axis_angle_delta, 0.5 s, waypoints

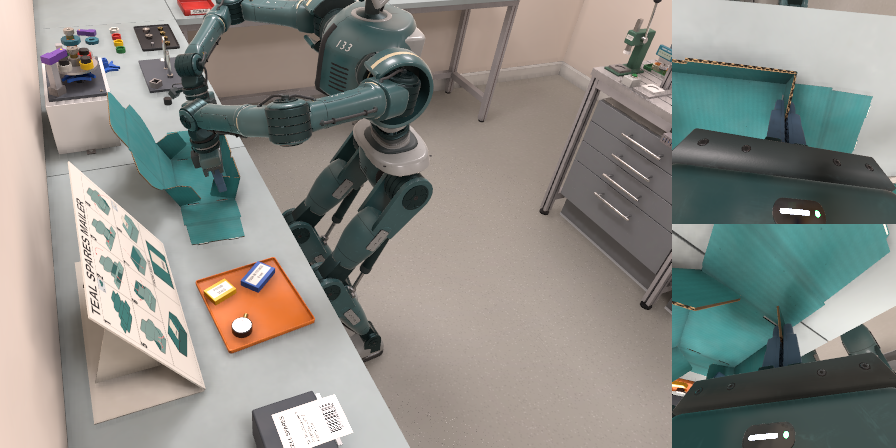R 432 -133 46, -14 25 -96, -58 -80 -13, 2. L 443 101 47, -22 6 -97, 13 99 3, 2. Base. Camera 641 1271 915, -32 -70 -64, -93 35 8

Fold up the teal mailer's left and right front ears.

right position: 0.1 0.2 0.1; rotation: -0.30 -0.42 0.86 5.9; gripper: 0.0
left position: -1.2 -2.2 -0.1; rotation: 0.21 -0.05 -0.98 38.5; gripper: 0.0
base: -0.1 0.0 0.0
